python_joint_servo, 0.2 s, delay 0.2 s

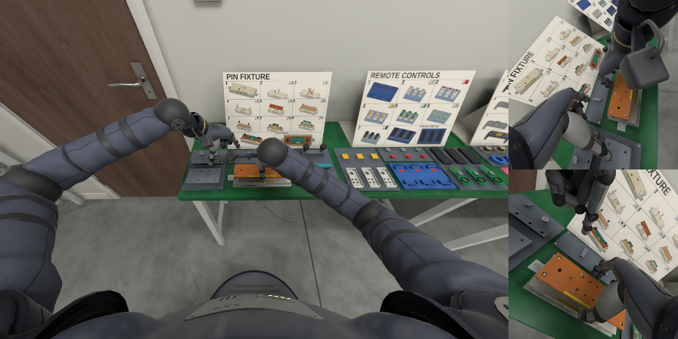R joints 44 17 -56 110 16 -100 57, 514 -28 851, -1 -2 -100, 100 3 -1, 71, tips 15 3 125, 23 89 125, 6 89 125, -10 40 60, -22 40 54. L joints 69 45 -68 111 69 -65 15, 525 101 921, 0 0 -100, -68 73 0, 72, tips 15 12 123, 15 -106 124, 6 -43 75, -10 -40 66, -21 -39 59. Torso joints 643. Base. Head 0 52. Camera 125 0 1347, 62 0 -79, 0 -100 0
right.servo_j([0.770, 0.292, -0.974, 1.927, 0.279, -1.751, 0.998])
right.gripper.move(0.071)
right.move_thumb(0.015, 0.003, 0.125)
right.move_index(0.023, 0.089, 0.125)
right.move_middle(0.006, 0.089, 0.125)
right.move_ring(-0.010, 0.040, 0.060)
right.move_little(-0.022, 0.040, 0.054)
left.servo_j([1.204, 0.788, -1.194, 1.931, 1.198, -1.138, 0.269])
left.gripper.move(0.072)
left.move_thumb(0.015, 0.012, 0.123)
left.move_index(0.015, -0.106, 0.124)
left.move_middle(0.006, -0.043, 0.075)
left.move_ring(-0.010, -0.040, 0.066)
left.move_little(-0.021, -0.039, 0.059)
torso.move(0.643)
base.move(0.000, 0.000, 0.000)
head.move(0.000, 0.908)

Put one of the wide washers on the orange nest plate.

right.servo_j([0.811, 0.289, -0.940, 1.955, 0.335, -1.789, 0.952])
right.gripper.move(0.070)
right.move_thumb(0.015, 0.004, 0.125)
right.move_ring(-0.010, 0.040, 0.064)
right.move_little(-0.021, 0.040, 0.059)
left.servo_j([1.197, 0.794, -1.188, 1.896, 1.227, -1.115, 0.212])
left.gripper.move(0.056)
left.move_thumb(0.015, 0.001, 0.125)
left.move_index(0.015, -0.094, 0.125)
left.move_little(-0.021, -0.040, 0.059)
head.move(-0.002, 0.908)
